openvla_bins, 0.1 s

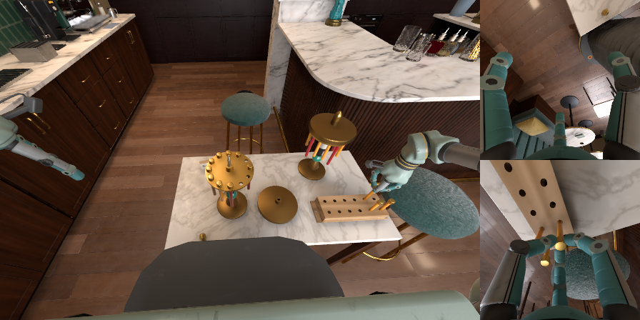R 546 109 709, 0 65 76, 74 -51 43, 13, tips 0 -14 146, 13 8 146, -13 7 146. L -417 33 362, 0 65 76, 100 -4 4, 142, tips 0 82 147, 71 -41 147, -71 -41 147. Base. Camera 759, 0 -64 -76

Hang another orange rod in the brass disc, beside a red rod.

119 120 117 128 126 125 0 128 128 128 128 128 128 128 128 128 128 128 128 128 128 128 255 128 128 128 128 128 128 128 128 128 128 128 128
